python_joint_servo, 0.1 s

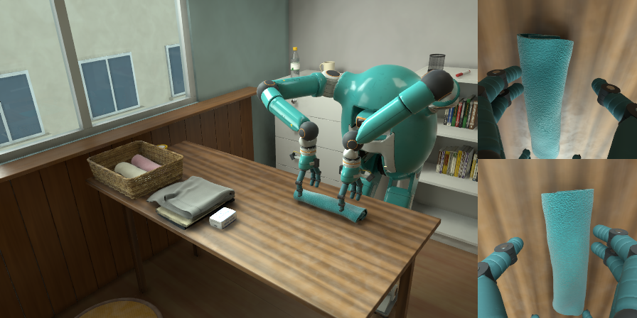R joints 104 50 -91 103 90 -72 -105, 471 -95 833, 1 0 -100, -100 1 -1, 84, tips 0 -51 146, 12 50 147, -12 50 147. L joints 128 42 -123 100 -69 48 69, 475 81 833, 0 -1 -100, 100 -1 0, 84, tips 0 51 146, 12 -50 147, -12 -50 147. Torso joints 435. Base. Camera 1623 623 1557, -67 -62 -40, -66 75 -6
right.servo_j([1.821, 0.879, -1.587, 1.796, 1.564, -1.256, -1.828])
right.gripper.move(0.084)
right.move_thumb(0.000, -0.051, 0.146)
right.move_index(0.012, 0.050, 0.147)
right.move_middle(-0.012, 0.050, 0.147)
left.servo_j([2.226, 0.727, -2.140, 1.746, -1.202, 0.835, 1.198])
left.gripper.move(0.084)
left.move_thumb(0.000, 0.051, 0.146)
left.move_index(0.012, -0.050, 0.147)
left.move_middle(-0.012, -0.050, 0.147)
torso.move(0.435)
base.move(0.000, 0.000, 0.000)

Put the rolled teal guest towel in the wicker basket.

right.servo_j([1.824, 0.875, -1.588, 1.842, 1.550, -1.257, -1.775])
right.move_index(0.012, 0.051, 0.147)
right.move_middle(-0.012, 0.051, 0.147)
left.servo_j([2.248, 0.712, -2.152, 1.787, -1.213, 0.814, 1.249])
left.move_thumb(0.000, 0.052, 0.145)
